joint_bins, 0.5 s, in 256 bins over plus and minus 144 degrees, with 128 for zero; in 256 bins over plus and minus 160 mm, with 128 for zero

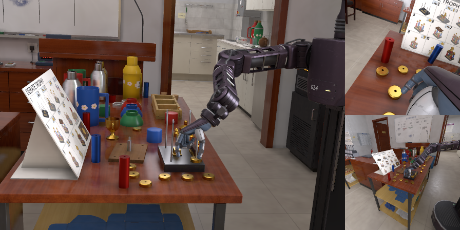R joints 85 11 -107 72 46 -63 122, 645 11 839, 21 30 -93, 81 -59 -1, 33, tips 13 8 104, 13 70 105, 5 37 62, -8 34 55, -18 33 50. Torso joints 609. Base. Camera 1243 1040 1245, -45 -86 -23, -89 45 5

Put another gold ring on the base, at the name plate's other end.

127 127 128 127 127 128 129 105 128 128 128 128 128 128 128 128 128 128 128 128 128 128 128 127 128 128 128
